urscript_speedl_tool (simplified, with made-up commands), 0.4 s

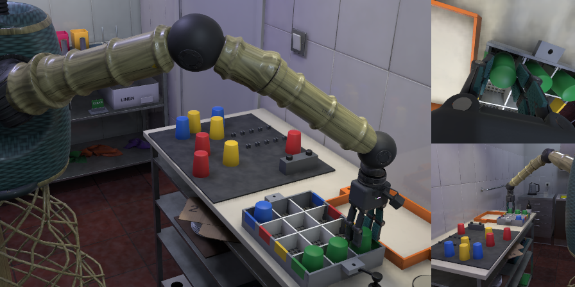R 372 757 1061, -1 100 0, -89 -1 -46, 45. Base. Camera 841, 0 44 90, 100 -1 0

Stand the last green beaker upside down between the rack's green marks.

speedl(in_tool([0.000, -0.001, 0.022, 0.00, 0.00, 0.00]), a=5)
rq_move(158)
set_base([0.000, 0.000, 0.000])
